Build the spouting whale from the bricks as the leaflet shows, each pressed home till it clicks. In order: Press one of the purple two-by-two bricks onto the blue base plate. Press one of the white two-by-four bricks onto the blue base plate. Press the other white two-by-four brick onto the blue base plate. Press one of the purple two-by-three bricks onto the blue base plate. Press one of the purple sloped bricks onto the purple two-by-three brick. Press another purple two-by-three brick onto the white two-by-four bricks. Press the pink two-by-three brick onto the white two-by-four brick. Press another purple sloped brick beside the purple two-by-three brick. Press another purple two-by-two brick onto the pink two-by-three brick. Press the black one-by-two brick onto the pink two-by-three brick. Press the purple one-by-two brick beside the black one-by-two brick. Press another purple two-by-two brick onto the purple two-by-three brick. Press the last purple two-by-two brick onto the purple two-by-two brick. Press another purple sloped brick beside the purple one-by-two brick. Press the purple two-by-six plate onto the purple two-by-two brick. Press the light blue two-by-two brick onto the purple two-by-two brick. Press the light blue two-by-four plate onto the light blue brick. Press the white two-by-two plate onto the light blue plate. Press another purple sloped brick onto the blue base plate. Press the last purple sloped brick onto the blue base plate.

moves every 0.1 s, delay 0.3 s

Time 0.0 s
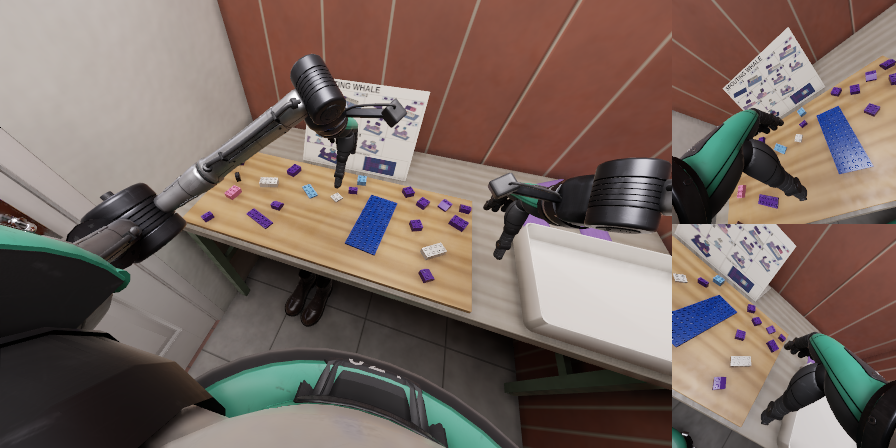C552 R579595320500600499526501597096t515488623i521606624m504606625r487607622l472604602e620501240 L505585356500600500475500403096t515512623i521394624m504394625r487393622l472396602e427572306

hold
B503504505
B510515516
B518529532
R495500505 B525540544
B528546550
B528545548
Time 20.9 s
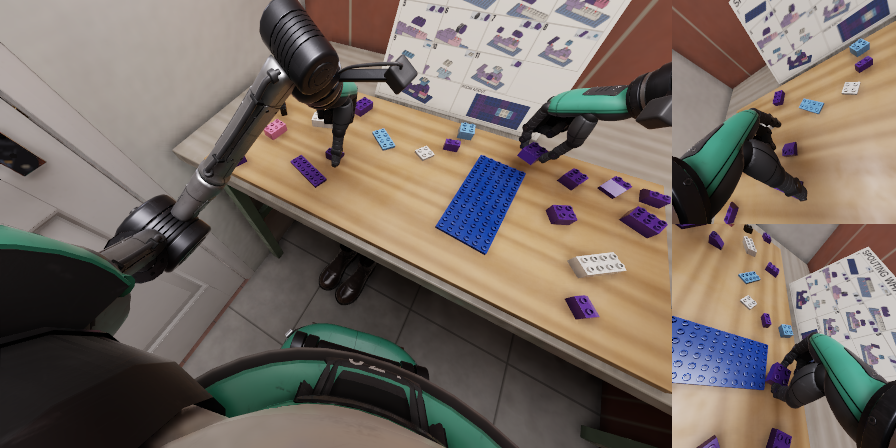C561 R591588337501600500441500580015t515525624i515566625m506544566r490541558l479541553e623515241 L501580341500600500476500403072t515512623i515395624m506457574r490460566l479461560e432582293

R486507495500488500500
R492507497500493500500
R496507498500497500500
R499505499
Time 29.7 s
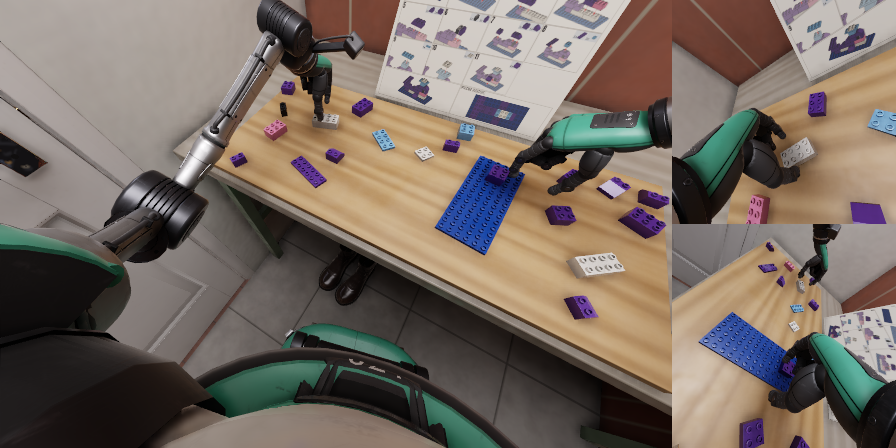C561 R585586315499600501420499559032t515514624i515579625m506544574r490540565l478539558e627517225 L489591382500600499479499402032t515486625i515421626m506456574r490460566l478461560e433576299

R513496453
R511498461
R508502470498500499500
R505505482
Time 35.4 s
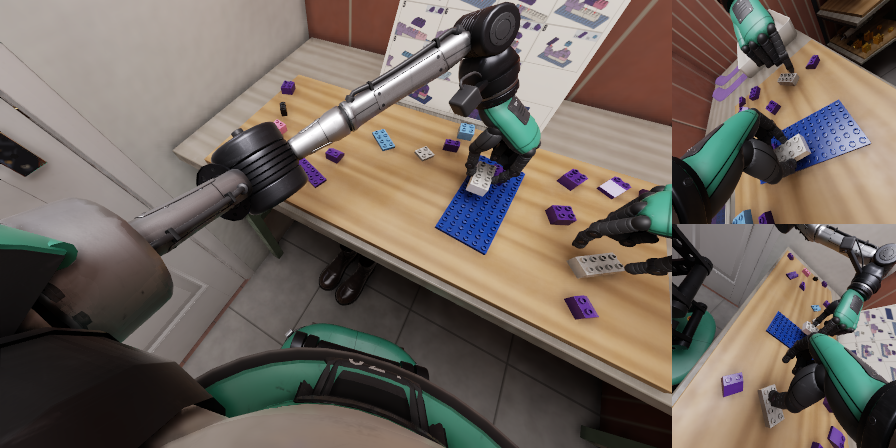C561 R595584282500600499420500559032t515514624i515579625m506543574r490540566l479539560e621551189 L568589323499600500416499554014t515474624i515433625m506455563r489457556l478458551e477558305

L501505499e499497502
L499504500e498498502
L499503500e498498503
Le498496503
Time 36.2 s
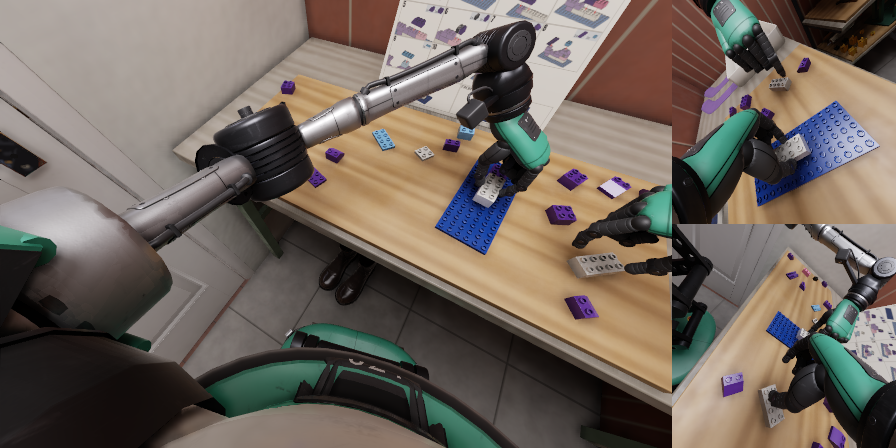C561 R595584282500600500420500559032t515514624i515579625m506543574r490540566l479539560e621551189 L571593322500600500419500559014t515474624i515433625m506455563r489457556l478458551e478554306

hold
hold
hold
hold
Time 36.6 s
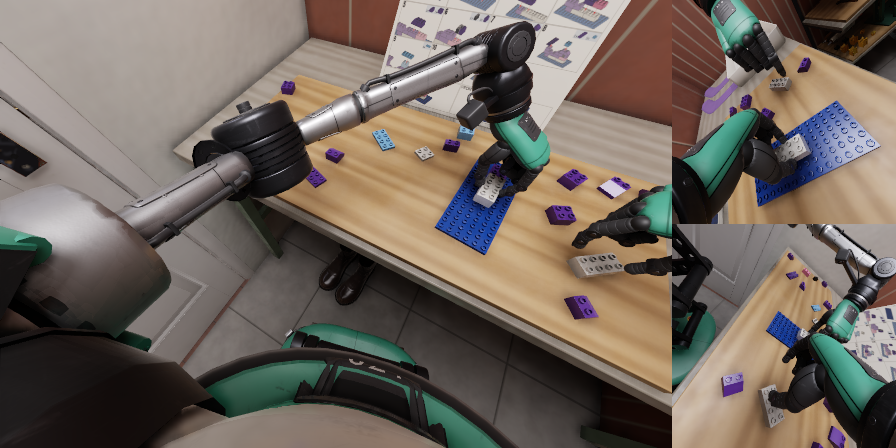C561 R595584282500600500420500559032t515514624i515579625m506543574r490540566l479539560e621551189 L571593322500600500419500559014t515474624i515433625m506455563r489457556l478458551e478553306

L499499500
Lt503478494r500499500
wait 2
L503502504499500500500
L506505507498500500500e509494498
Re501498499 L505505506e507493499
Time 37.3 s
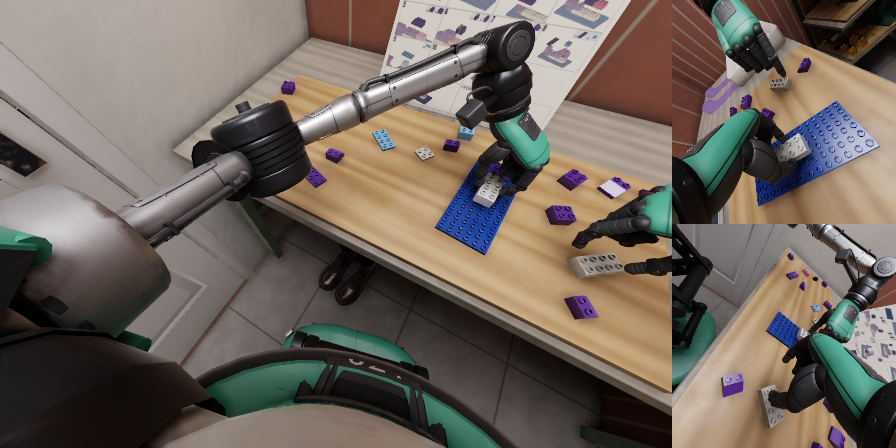C561 R595584282500600500420500559032t515514624i515579625m506543574r490540566l479539560e621551189 L571593322500600500419500559015t516474624i515433625m506455563r490457556l478458551e478554306

L502504503e501495501
L501502500e499497500
L499504500e498498501
Le498497501
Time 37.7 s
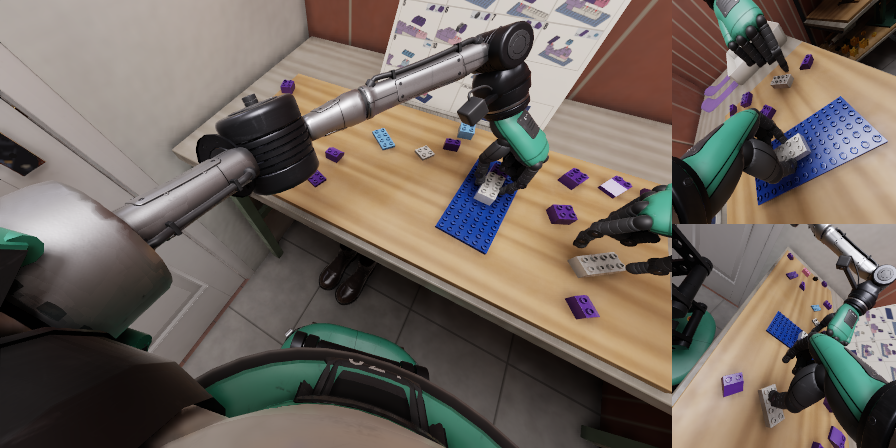C561 R595584282500600500420500559032t515514624i515579625m506543574r490540566l479539560e621550189 L572594324500600498419501559014t516474624i515433625m506455563r490457556l478458551e480551306

L500504500
Le498497501
hold
L499504500500500500500
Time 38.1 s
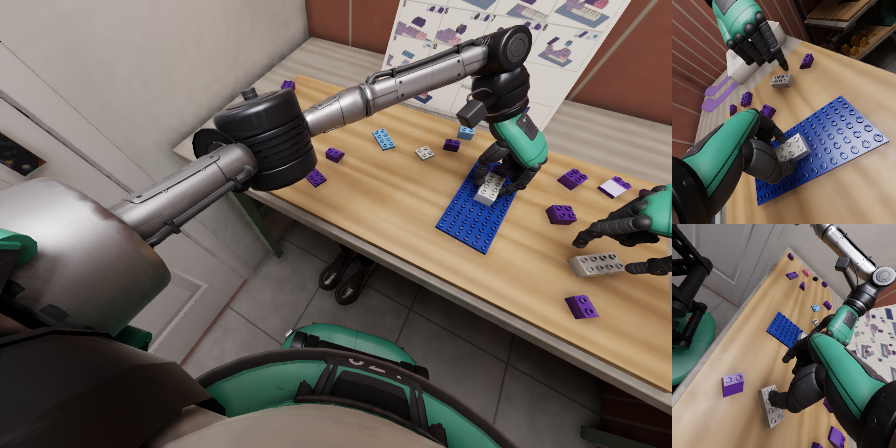C561 R595584282500600500420500559032t515514624i515579625m506543574r490540566l479539560e621550189 L573595324500600498419501559014t516474624i515433625m506455563r490457556l478458551e480550307

hold
hold
L499507500
L499510500e499500501
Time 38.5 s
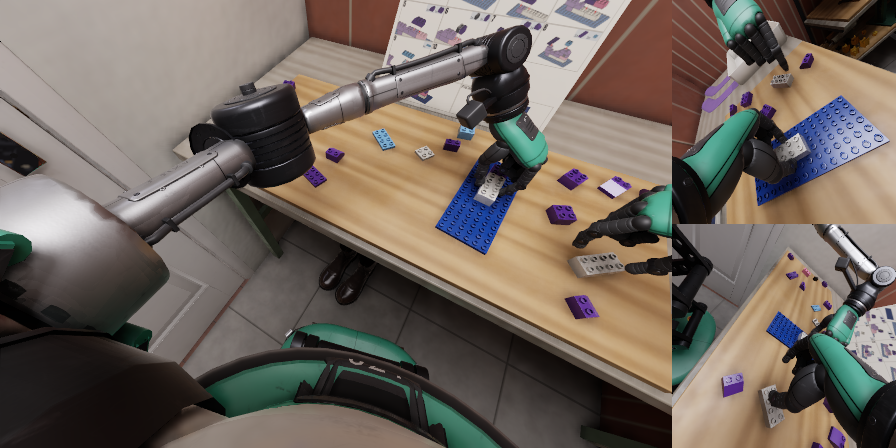C561 R595584282500600500420500559032t515514624i515579625m506543574r490540566l479539560e621550189 L573595324501600498419501559014t516474624i515434625m506455563r490457556l478458551e480549307

L499514500e499499501
L499515500e499500500
L499514501e500501500
Le499501500
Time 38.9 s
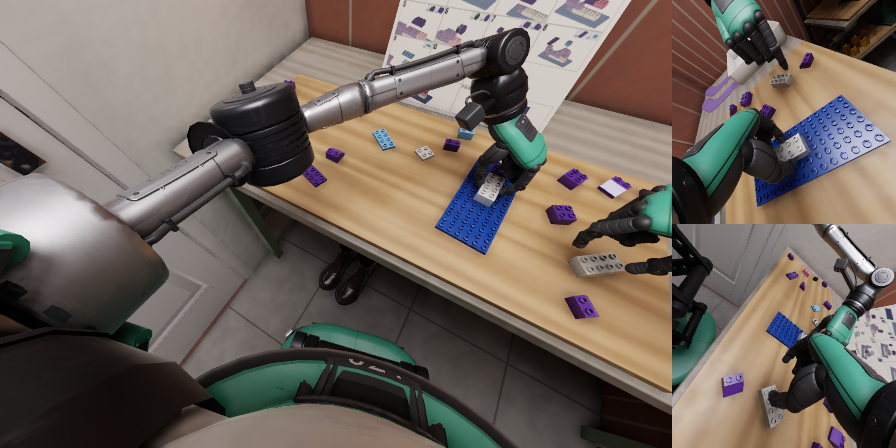C561 R595584282500600500420500559032t515514624i515579625m506543574r490540566l479539560e621550189 L573596324501600499419502559014t515474624i515434625m506455563r490457556l478458551e480549307

L499508501
L499505501e498498501
L499504501e498498501
hold
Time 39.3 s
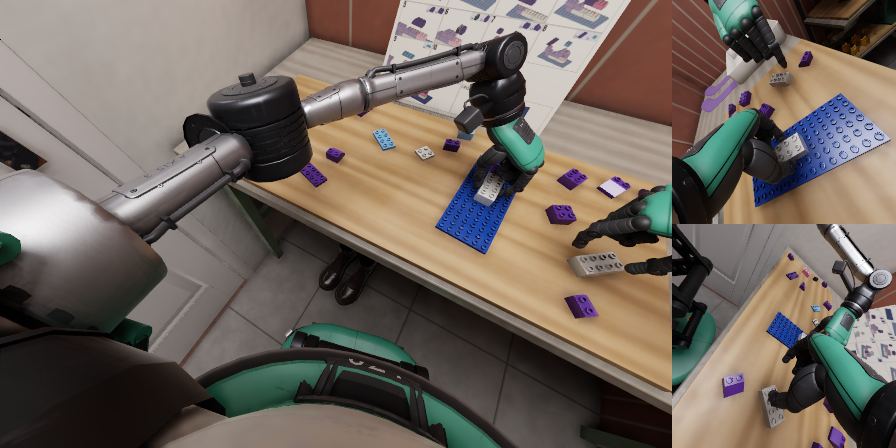C561 R595584282500600500420500559032t515514624i515579625m506543574r490540566l479539560e621550190 L573597324501600499419501559014t516474624i515434625m506455563r490457556l478458551e480547308

hold
L499502500t500489497i501511497
L499501500t501500500i500501500e499496501
Lt500501500i500499500
L499499501t501501500i501499500
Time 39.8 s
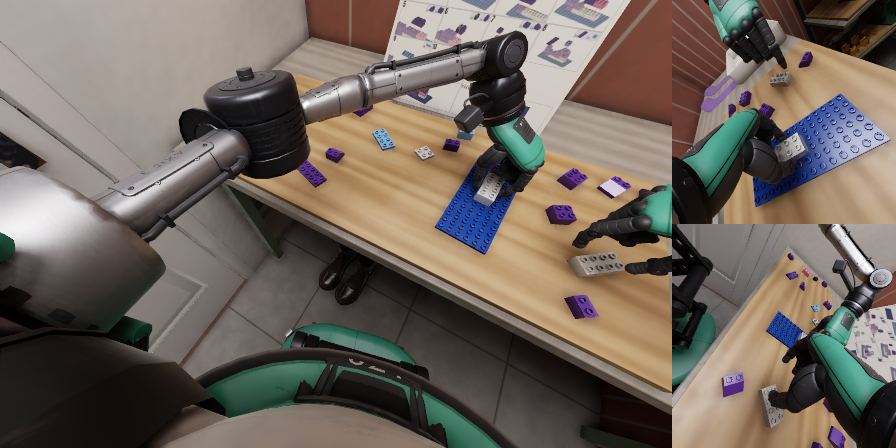C561 R595584282500600500420500559032t515514624i515579625m506543574r490540566l479539560e621550189 L573596324501600498419502559015t515474624i515433625m506455563r490457556l478458551e479546308

L499490501501500501500t500502500i500499500
L499481502t500503500i500498500e499486503
L499484501t500504500i500497500
Lm500501503r500501502l500500501
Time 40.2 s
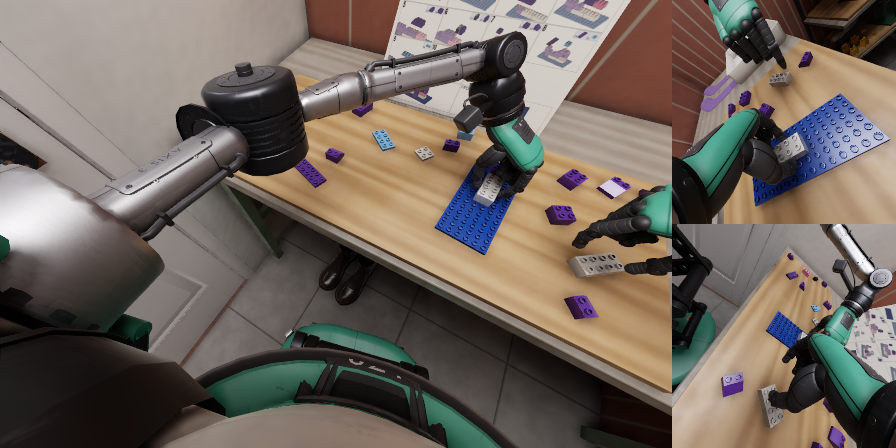C561 R595584282500600500420500559032t515514624i515579625m506543574r490540566l479539560e621550189 L572595324500600499419501559018t516476624i515431626m506455563r490457556l478458551e479544309

L499500499500501500500t500501500m500500506r500502505l501502505
L500500500m500500506r500501504l500501503
Lm500500506r501503504l501502505
Lm500501505r500502504l501501504
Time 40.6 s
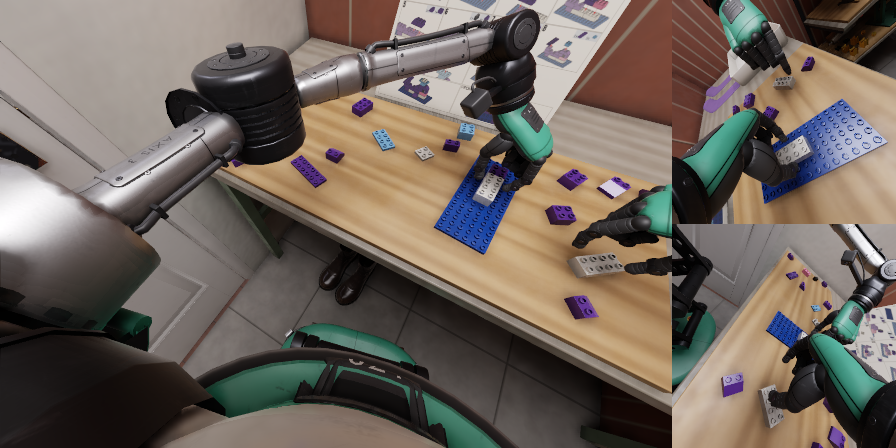C561 R595584282500600500420500559032t515514624i515579625m506543574r490540566l479539560e621550189 L572591324500600499420500559023t516480624i515428626m506456566r490458558l478459553e479541309

Lt500497500i500503500m500501504r500501505l501501504
Lt500491500i500509500
Lt499488500i500512500
Lt499489500i500512500
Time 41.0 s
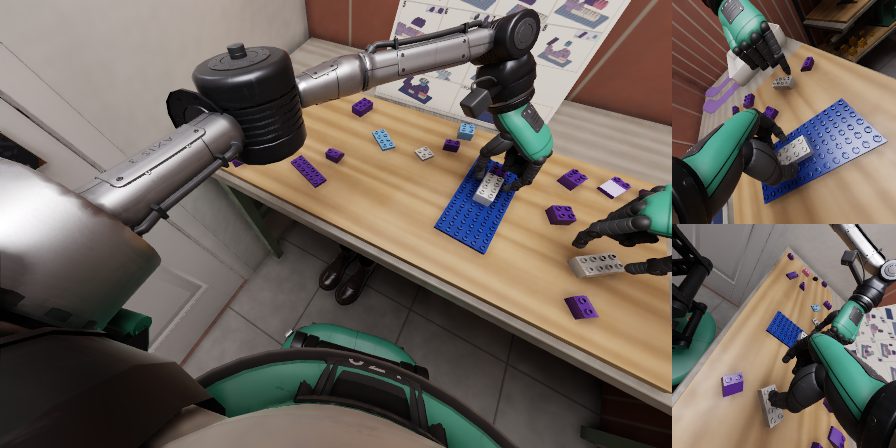C561 R595584282500600500420500559032t515514624i515579625m506543574r490540566l479539560e621550189 L572591324500600500420500560021t516479624i515428626m506457573r490460564l479461559e479541309

Lt500496500i501506500
Lt500496500i500503500
Lt501497499i501504499
Lt501491497i502511496m500500498r500499498l500500498
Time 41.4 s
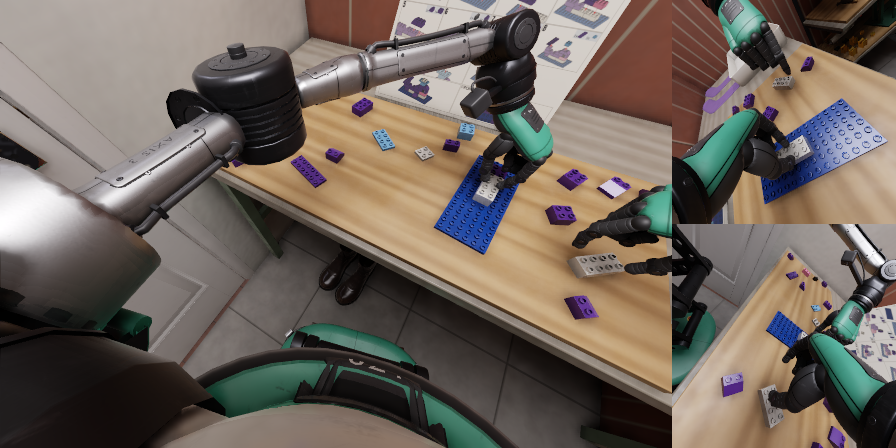C561 R595584282500600500420500559032t515514624i515579625m506543574r490540566l479539560e621550189 L572591324500600499420500560003t515467625i516441626m506457574r490460566l479461560e479541309

Lt500499499i500502499m500499500r500499500l501500500
L499503500499500499500t499501501i499496501r500500501l500500501
L499506500498500498500l500500501
L499510501498500497500m500500501
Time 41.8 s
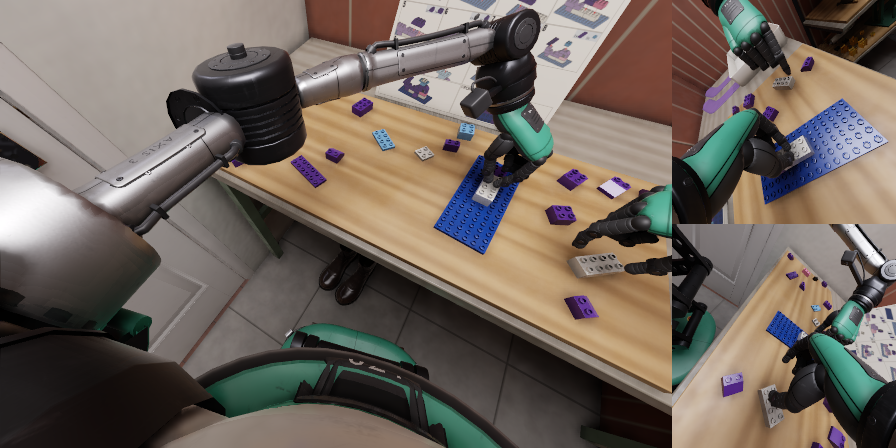C561 R595584282500600500420500559032t515514624i515579625m506543574r490540566l479539560e621550189 L572591324500600499420500560000t516462623i517448624m506457573r490459565l479461559e479541309

L498515501498500497500i499495502
L498517502i499495502
L499518501i499494502
L500518500502500505500
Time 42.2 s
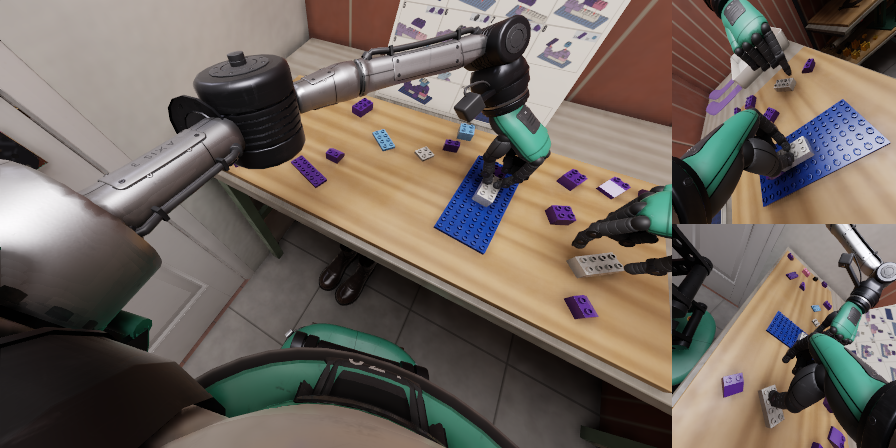C561 R595584282500600500420500559032t515514624i515579625m506543574r490540566l479539560e621550190 L573592324504600497420505560000t515464624i516446624m506456574r490460566l479461560e478543310

L500518500505500508500i499492502
L500518500506500510500i498491503
L499518500506500510500i498489504
L498518501505500507500i498487504
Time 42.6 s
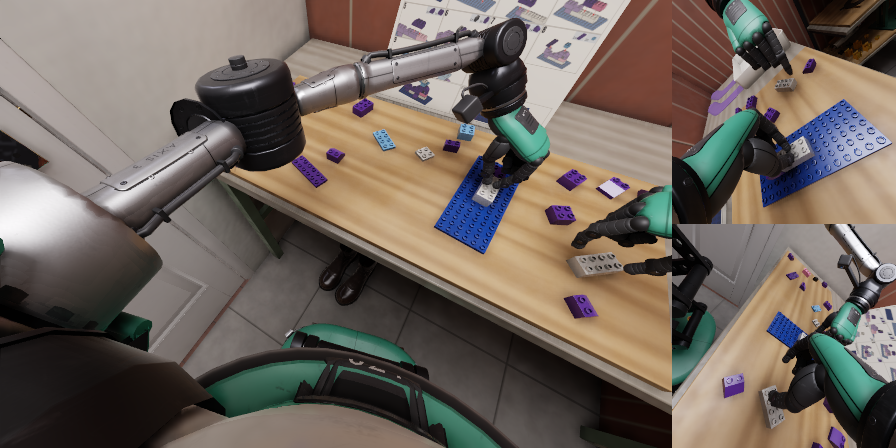C561 R595584282500600500420500559032t515514624i515579625m506543574r490540566l479539560e621550190 L573592324503600498420504559000t515465625i517448624m506456574r490460566l479461560e479544310

L497518502502500504500t500497499i498485504
L495517503498501499500t500496499i498483504
L494515504495501495500t500496499i497482504
L495510503t500496499i497481505
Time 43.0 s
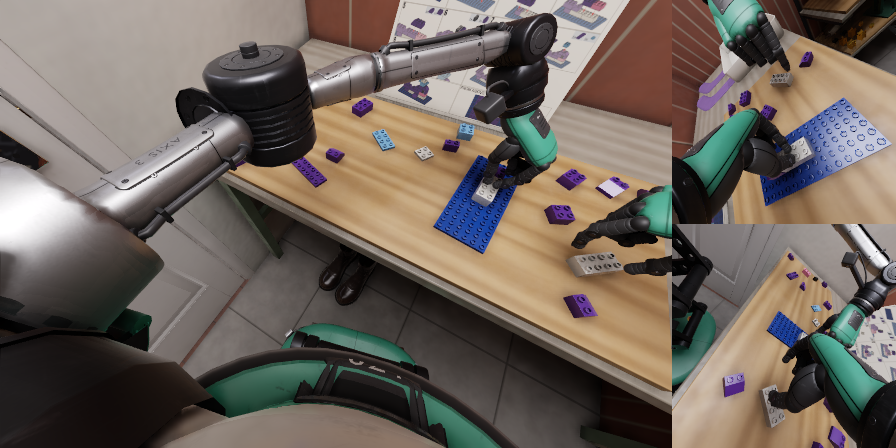C561 R595584282500600500420500559032t515514624i515579625m506543574r490540566l479539560e621550190 L574592324495600504419493559000t515466625i517450623m506456574r490460566l479461560e483540308

L497505502t499497499i497481504
L499503501t499500500i497482504
L501501500
Li501505499
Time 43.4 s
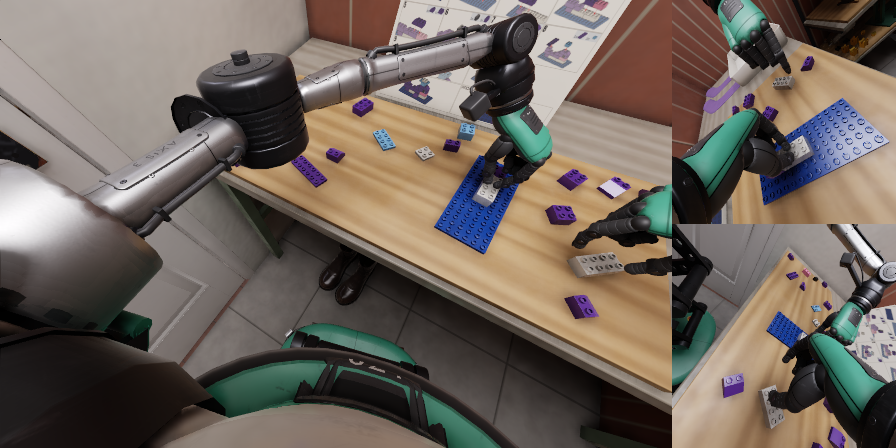C561 R595584282500600500420500559032t515514624i515579625m506543574r490540566l479539560e621550189 L573592324500600499420501560000t515462624i516444625m506456574r490460566l479461560e480542309

Lt500501500i502512497
Li502511497
Li501506499
hold
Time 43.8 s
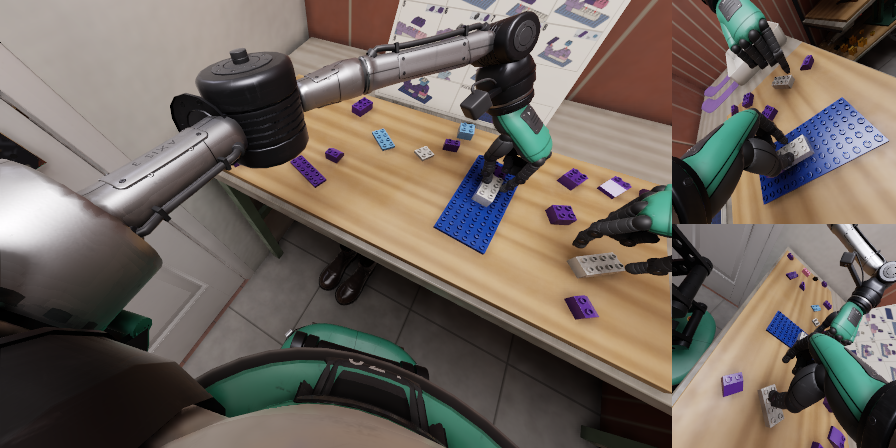C561 R595584282500600500420500559032t515514624i515579625m506543574r490540566l479539560e621550189 L572592324499600500420500560002t515463624i515437627m507456574r490460566l479461560e479542309

hold
hold
hold
Li500502499
hold
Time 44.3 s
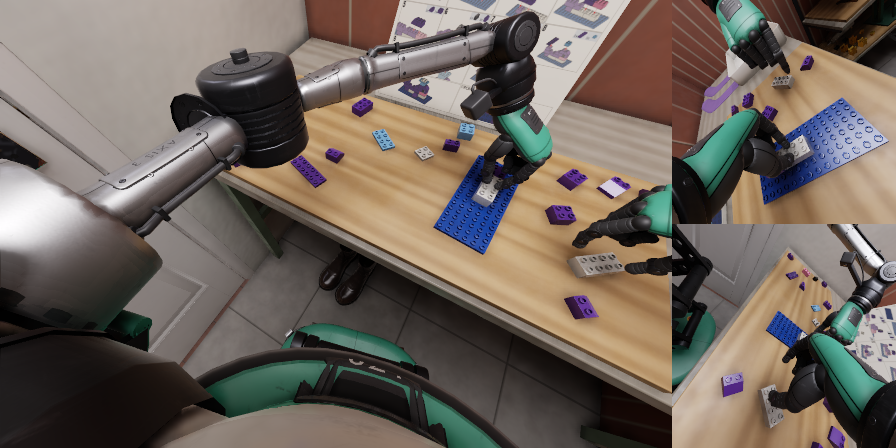C561 R595584282500600500420500559032t515514624i515579625m506543574r490540566l479539560e621550189 L572592324499600500420499560000t515464624i516443625m507456574r490460566l479461560e479542309

hold
L499500500500500499500
L498499500
L498502500499499499500
L498505500498499498500
L498511500498500497500e496506502
L498516501498500497500
L497519501497500498500t500499500
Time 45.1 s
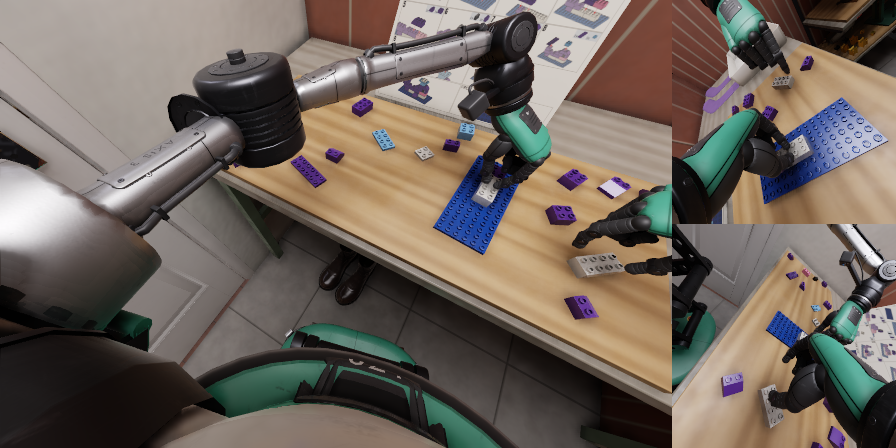C561 R595584282500600500420500559032t515514624i515579625m506543574r490540566l479539560e621550189 L572592324501600499419501559000t515464624i516443625m507456574r490460566l479461560e478543309

L497520501497500498500t500494498i500503499m500500499r500500499l500500499
L497520501t501491497i501503499m500500497r500500497l501500498
Ll501500497
L499518500502501506500t501492498m500500497r500500497
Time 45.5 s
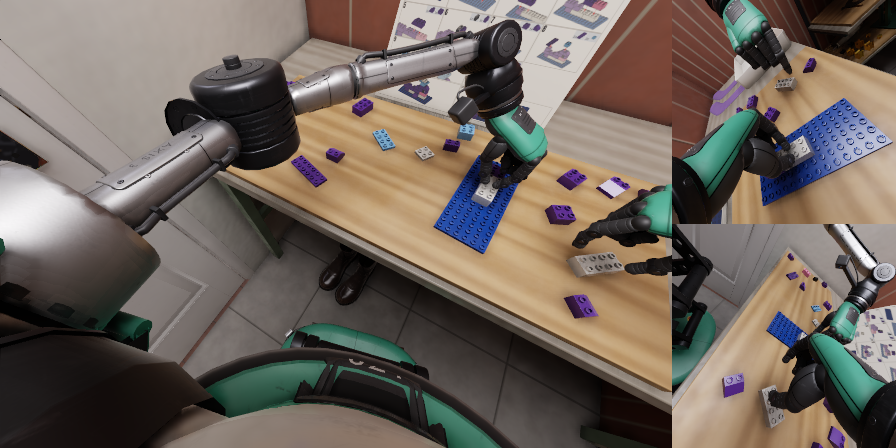C561 R595584282500600500420500559032t515514624i515579625m506543574r490540566l479539560e621550190 L573593325508600496419508559000t515466625i516446624m507456574r490460566l478461560e476545311

L500516499504501509500m500500497r500499498l500499498
L500510499504500508500
L498504500502500505500t500492498
L497501501t500490497i500504499r500500499
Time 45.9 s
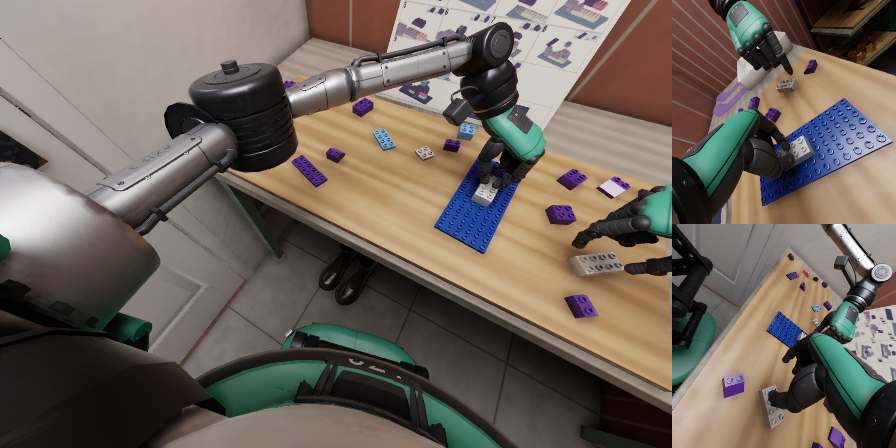C561 R595584282500600500420500559032t515514624i515579625m506543574r490540566l479539560e621550190 L573593325508600496420508559000t515466624i516445624m507456571r490460563l479461557e477545310

L498499500t500490497i501505499m500500499l500500499
Lt500491497i501506498r500499498
L500498499t500492497i501506498m500500498l500500499
Lt499504502i499495502m500500502r500500502l500500502
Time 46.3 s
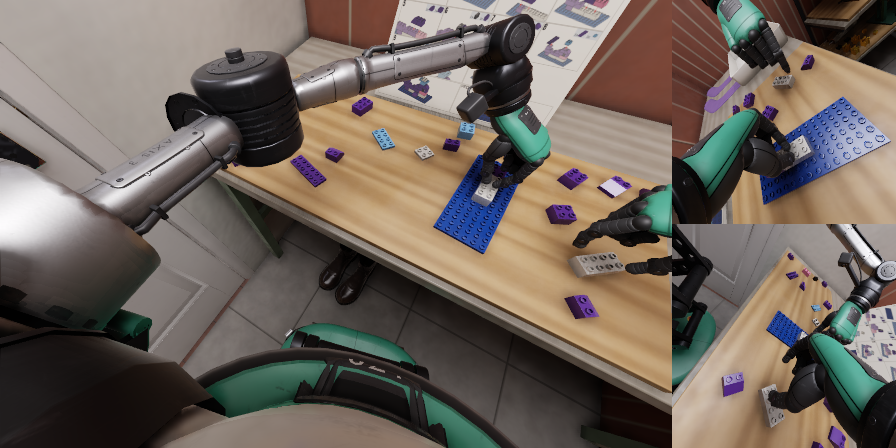C561 R595584282500600500420500559032t515514624i515579625m506543574r490540566l479539560e621550189 L572592324501600500419501559000t516463624i517447624m507456569r490459562l479460556e478542310

hold
L500499501t500507501i499492501
L500494500t500511500i498485501m500500502r500500502l500500502
L500488499t500515500i498478500m500500502
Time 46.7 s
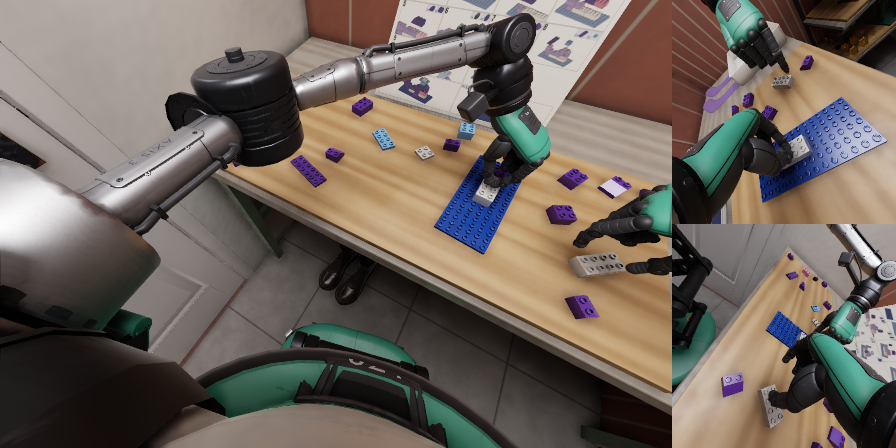C561 R595584282500600500420500559032t515514624i515579625m506543574r490540566l479539560e621550189 L572592324500600500419500559000t515461624i517447624m507456569r490459562l478460556e478542310

L500479500t500517500i499481500m500500502r500500502
L500473500t500514500i500488500m499500502r500500502l501500501e500481502
L500470500e500475502
L499472500i500499500r500501501l500501501e500479502
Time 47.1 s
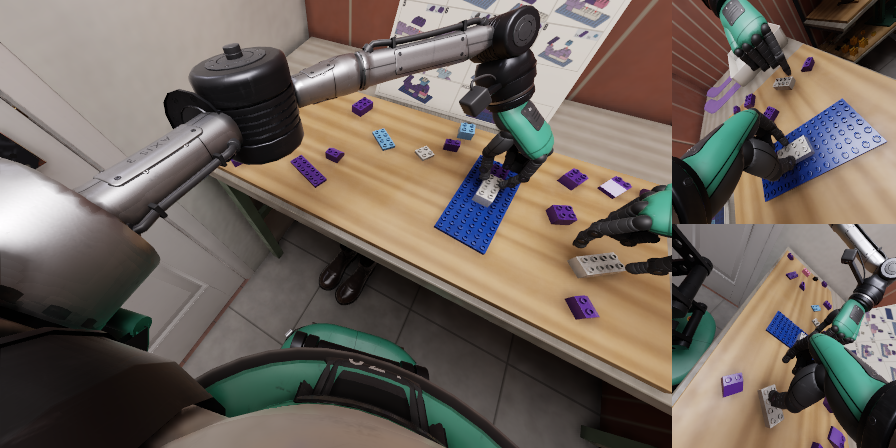C561 R595584282500600500420500559032t515514624i515579625m506543574r490540566l479539560e621550189 L572589324500600500420500559018t515475625i515428625m507456572r490459564l478460558e478540310

L499483499t500501500l500501501
hold
hold
hold
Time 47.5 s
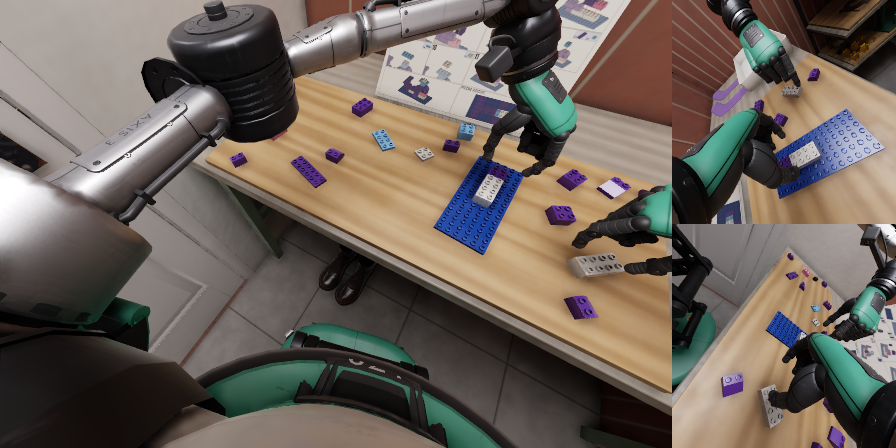C561 R595584282500600500420500559032t515514624i515579625m506543574r490540566l479539560e621550189 L572577324500600500420500559032t515486624i515420625m506456574r490460566l478461559e477532311

Re499505502 L500500500
Re496516503
Re494522504
Re493525506
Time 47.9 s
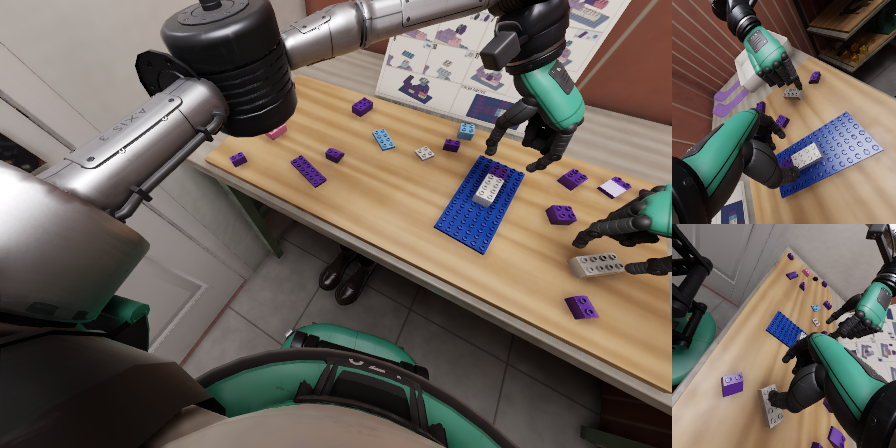C561 R595584282500600500419500559032t515514624i515579625m506543574r490540566l479539560e621550189 L572577324500600500420500559032t515486624i515421625m506456574r490460566l479461560e477532311

Re492526508
Re490529510
Re488529511 L500499500
Re490522509
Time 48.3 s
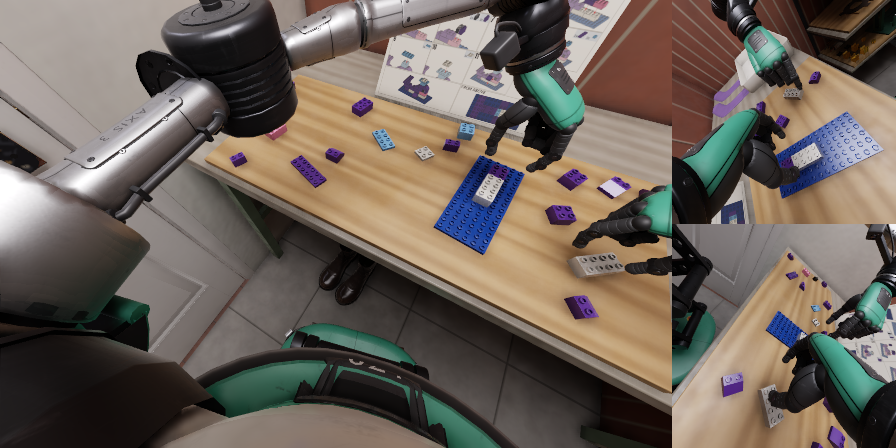C561 R595584282500600500419500559032t515514624i515579625m506543574r490540566l479539560e618560192 L572577324500600500420500559032t515486624i515421625m506456574r490460566l479461560e477532311

hold
hold
hold
hold
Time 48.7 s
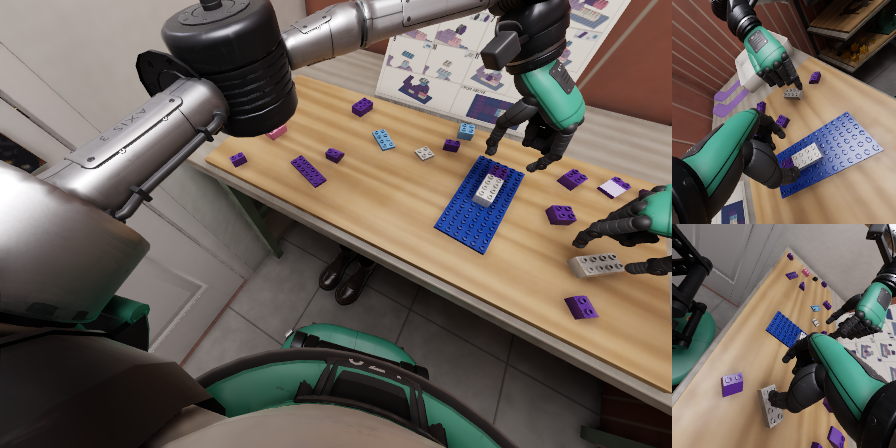C561 R595584282500600500419500559032t515514624i515579625m506543574r490540566l479539560e614569195 L572577324500600500420500559032t515486624i515421625m506456574r490460566l479461560e477532311

R499500501500499500500 L499500501 B500500499
R498500502 L498500502500499500500 B500501497
R498500503500499500500 L496500503 B500501495
R497499504500499500500 L495499503500499500500 B500500493
R496499506500498500500 L494499504500498500500 B500500492
R496500507500498500500 L493500505500498500500 B500501490
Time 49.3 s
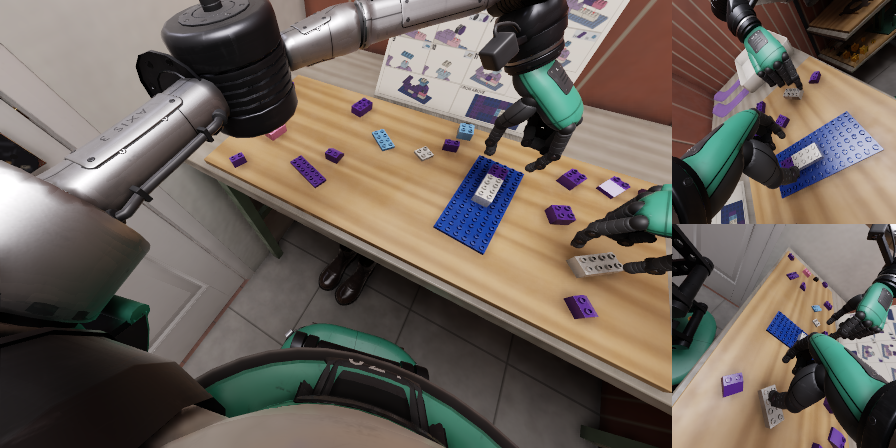C561 R594584283500600500419500559032t515514624i515579625m506543574r490540566l479539560e615569196 L572577325500600500419500559032t515486624i515421625m506456574r490460566l479461560e477532311

R495500507500498500500 L491500506500498500500 B500501488
R494500508501497500500 L489500507500497500500 B500501487
R494499510501497500500 L489499507500497500500 B500501486
R493500511500497500500 L489500507500497500500 B499501484
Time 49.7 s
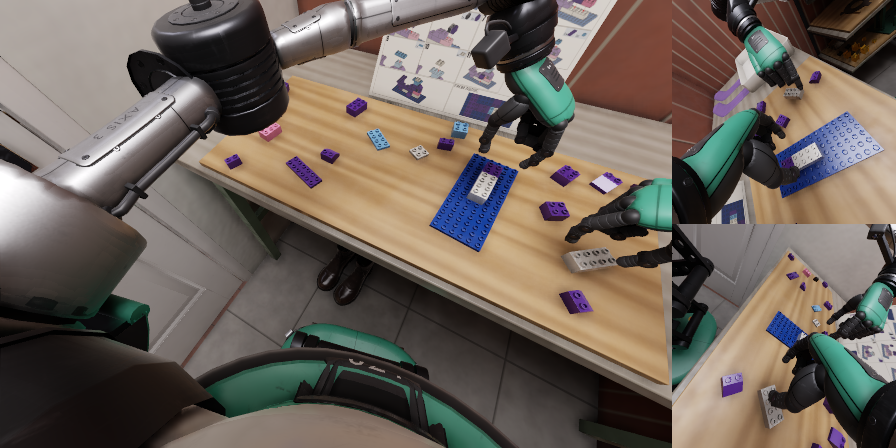C561 R593584285500600499417500556032t515514624i515579625m506543574r490540566l479539560e617566198 L569577327500600500418500557032t515486624i515421625m506456574r490460566l479461560e474533312

R492499511500497500500 L488500508500497500500 B499501482
R491499511500496500500 L486500509500496500500 B500501481
R491500512500496500500 L485499509500496500500 B500501480
R490500514500496500500 L484499510500496500500 B500501478
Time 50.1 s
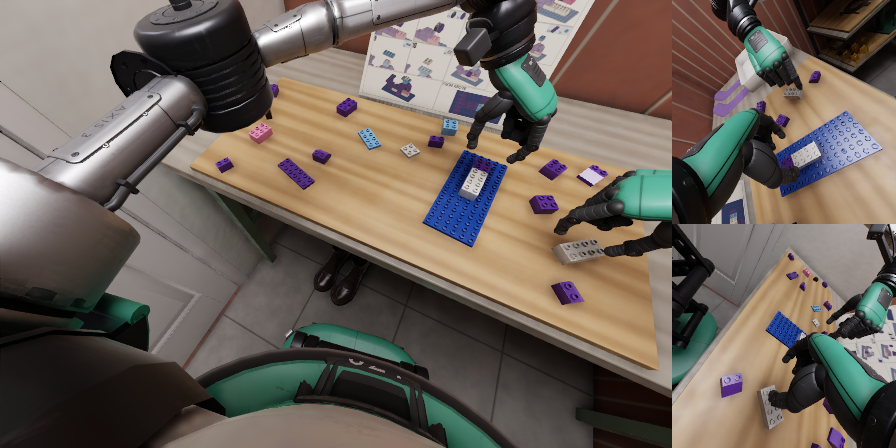C561 R590584289500600500415500553032t515514624i515579625m506543574r490540566l479539560e619564201 L565577329500600500416501554032t515486624i515421625m506456574r490460566l479461560e470533313

R490500514501496500500 L483500509499495500500e481497504 B500501477
R489499513501496500500 L482499508500495500500 B500501477
R488500514500495501500 L482500509500495500500 B499502477
R487500514500495501500 L481500509500495500500 B499502476
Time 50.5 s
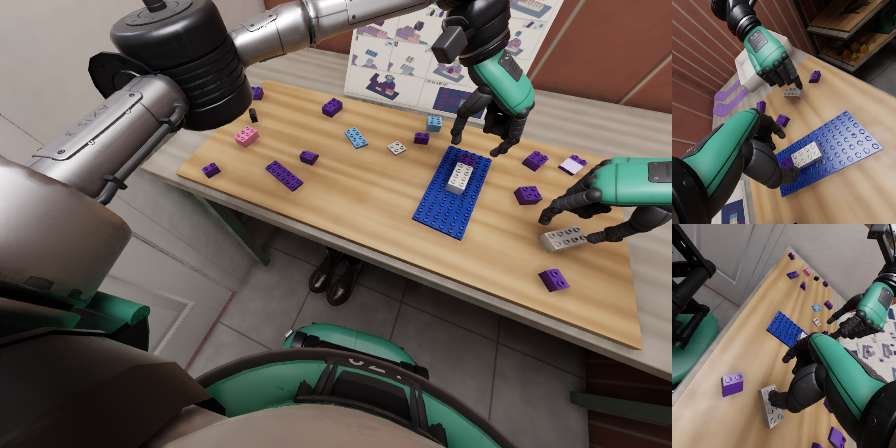C561 R586584295501600499412501547032t515514624i515579625m506543574r490540566l479539560e622560208 L558577333501600500412501548032t515486624i515421625m506456574r490460566l479461560e462533316

R487499514500495500500 L480500509500495500500 B499502475
R486499514501495500500 L480499509500495500500 B500501474
R487500514500495500500 L481499509499495500500 B500501474
R486500514500495500500 L480500509500495501500 B500501474
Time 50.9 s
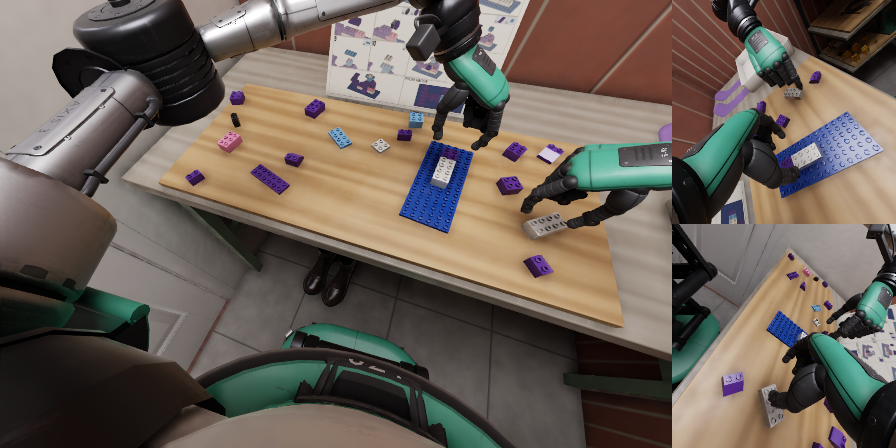C561 R581584300500600499409500541032t515514624i515579625m506543574r490540566l479539560e621563217 L550577337501600500409501541032t515486624i515421625m506456574r490460566l479461560e453533317

R486500514500495500500 L480500508500495501500e481497500 B499502475
R485499513501495500500 L479499507500496500500e480496499 B500502475
R485499512500495500500 L479499507500495500500 B500502475
R486499513500496500500 L480500507500495500500 B500501475
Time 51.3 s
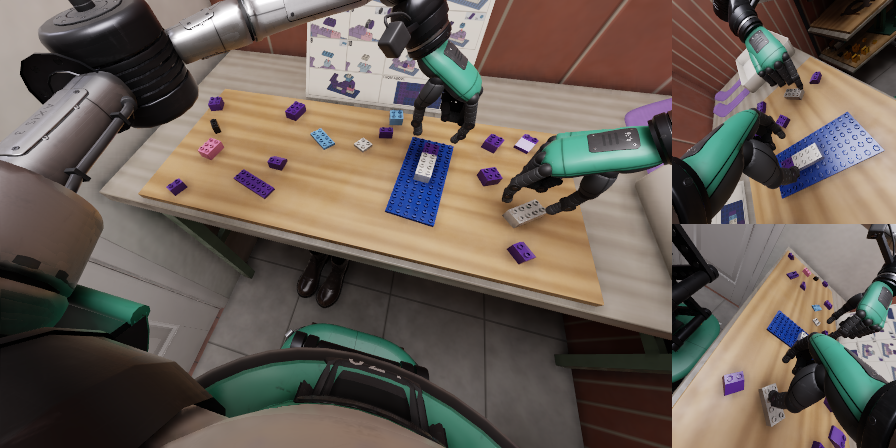C561 R576584306500600499406500535032t515514624i515579625m506543574r490540566l479539560e619566226 L543577340500600500406501535032t515486624i515421625m506456574r490460566l479461560e446533317

R486500513500496500500 L481501506500495500500 B499501476
R486499511501495500500 L481500505500496500500 B499501477
R486499510501495500500 L481499504500496500500 B500502478
R486500509500496500500 L482499504499496500500 B500502478
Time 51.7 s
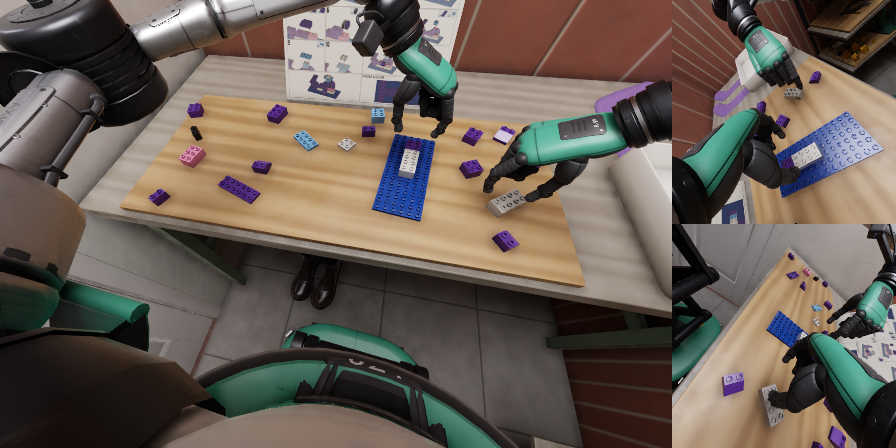C561 R570584311500600499404500529032t515514624i515579625m506543574r490540566l479539560e616568235 L534577343500600500404500529032t515486624i515421625m506456574r490460566l479461560e438532316

R487500509500496500500 L483500505499496500500 B500501479
R488500509500496500500 L484500504500496500500 B499501481
R489499508500497500500 L486499502500496500500 B500501482
R489499507500497500500 L486499502500497500500e487496496 B500501483
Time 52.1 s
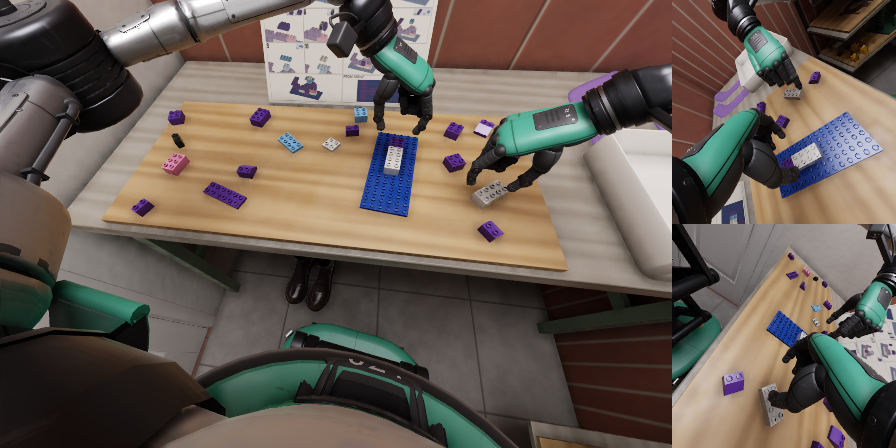C561 R564584316500600500402500522032t515514624i515579625m506543574r490540566l479539560e612569242 L527577345501600500403501523032t515486624i515421625m506456574r490460566l479461560e431533315

R490500506500497500500 L486500503500497500500 B500501485
R492500505500497500500 L489500503 B499501487
R492500504 L490500501500498501500 B500501488
R493499504501498500500 L491499500500498501500 B500500489
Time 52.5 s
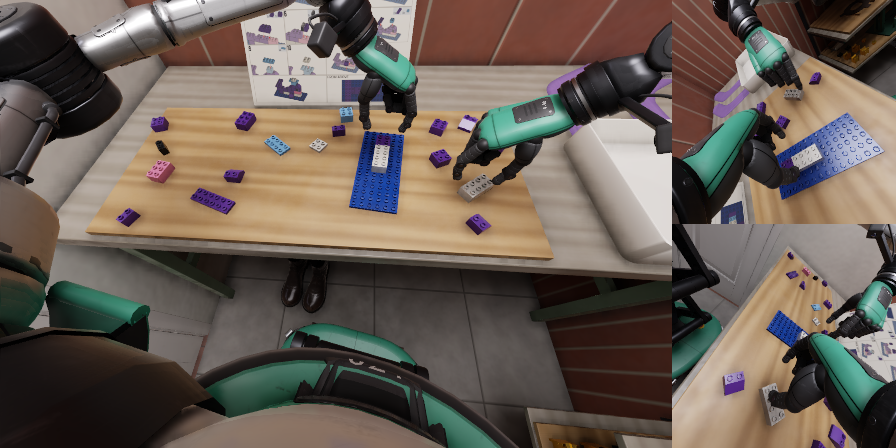C561 R559584319500600499401500517032t515514624i515579625m506543574r490540566l479539560e609570248 L520577347501600500401501517032t515486624i515421625m506456574r490460566l479461560e424532313

R494499504 L493500501500498500500 B500500491
R496500503500499500500 L495500501 B500500493
R497500501500499500500 L496500500500499500500 B500501495
L497499500 B500500497
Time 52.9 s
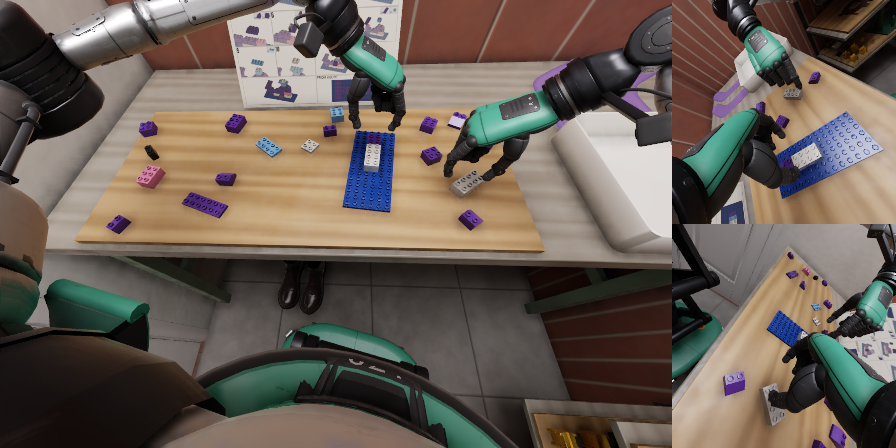C561 R556584321500600500401500513032t515514624i515579625m506543574r490540566l479539560e607570251 L516577347500600500401500514032t515486624i515421625m506456574r490460566l479461560e421532311

R498500500
hold
L500500500
hold
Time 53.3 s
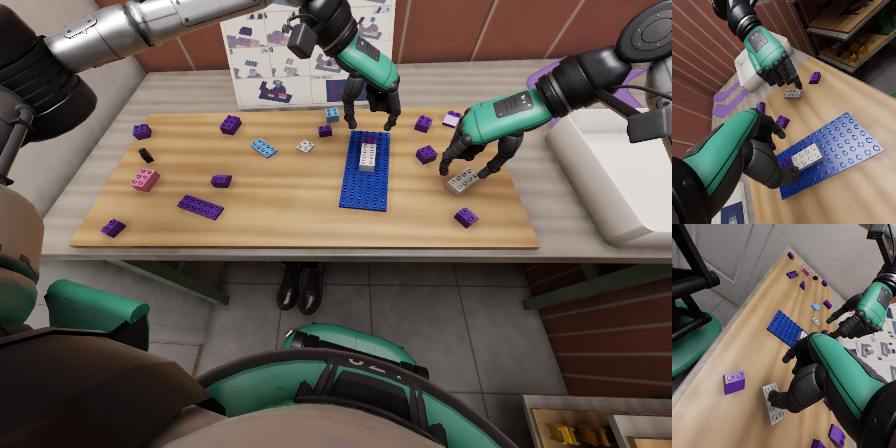C561 R555584322500600500401500512032t515514624i515579625m506543574r490540566l479539560e606570252 L514577347500600500401500513032t515486624i515421625m506456574r490460566l479461560e420532311

hold
hold
hold
R504496503500504500500
